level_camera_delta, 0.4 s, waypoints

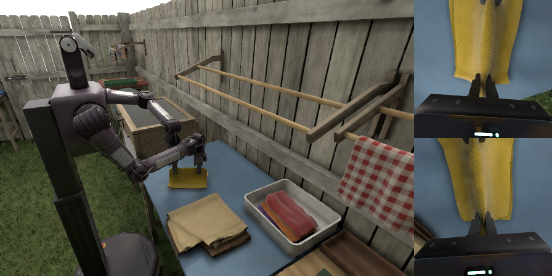R -53 738 1059, 0 100 0, 2 0 100, 10. L -194 738 1060, 0 100 0, -1 0 -100, 11. Base. Camera 811, 0 44 90, 100 1 0

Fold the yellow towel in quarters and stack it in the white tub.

R500457500500500500497 L501456500500500500497 B500500500
